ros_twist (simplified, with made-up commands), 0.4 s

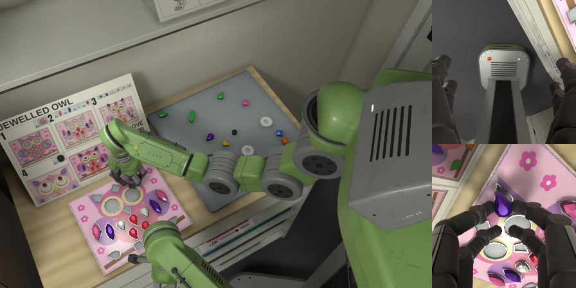R 574 -302 47, -1 0 -100, -97 25 1, 18, tips 18 -18 147, 18 17 147, -18 14 145, -18 -11 145. L 389 6 135, 0 0 -100, 0 -100 0, 126, tips 18 74 147, 18 -74 147, -18 -74 147, -18 74 147. Base. Camera 291 284 1224, 2 -54 -84, -99 -11 5

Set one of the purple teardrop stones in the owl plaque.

right_twist: {linear: {x: -0.001, y: -0.001, z: -0.007}, angular: {x: 0.00, y: 0.00, z: 0.00}}
right_gripper: {position: 0.003}
right_thumb: {thumb_x: 0.000, thumb_y: 0.000, thumb_z: 0.000}
right_index: {index_x: 0.000, index_y: 0.000, index_z: 0.000}
right_middle: {middle_x: 0.000, middle_y: 0.000, middle_z: 0.000}
right_ring: {ring_x: 0.000, ring_y: 0.000, ring_z: 0.000}
left_twist: {linear: {x: -0.001, y: 0.000, z: 0.000}, angular: {x: 0.00, y: 0.00, z: 0.00}}
left_gripper: {position: 0.126}
left_thumb: {thumb_x: 0.000, thumb_y: 0.000, thumb_z: 0.000}
left_index: {index_x: 0.000, index_y: 0.000, index_z: 0.000}
left_middle: {middle_x: 0.000, middle_y: 0.000, middle_z: 0.000}
left_ring: {ring_x: 0.000, ring_y: 0.000, ring_z: 0.000}
cmd_vel: {linear: {x: 0.000, y: 0.000}, angular: {z: 0.000}}
